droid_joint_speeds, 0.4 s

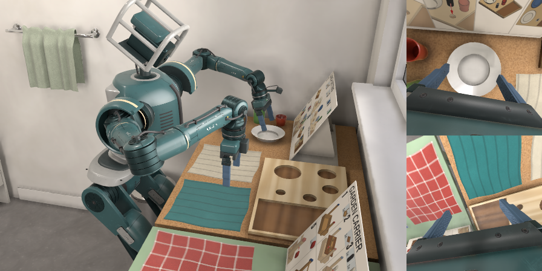R joints 109 54 -91 113 106 -98 60, 403 -219 950, 0 0 -100, 0 100 0, 110. L joints 43 93 -48 117 -96 66 20, 406 425 831, 33 -4 -94, -11 -99 1, 109. Torso joints 270. Base. Camera 657 -1284 1616, -28 85 -45, 95 31 0

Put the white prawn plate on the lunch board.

[0.00, 0.00, 0.00, 0.00, 0.00, 0.00, 0.00, 0.00, 0.00, -0.03, 0.01, -0.01, -0.02, 0.01, 0.01, 0.50, 0.000, 0.001, 0.001, 0.000]
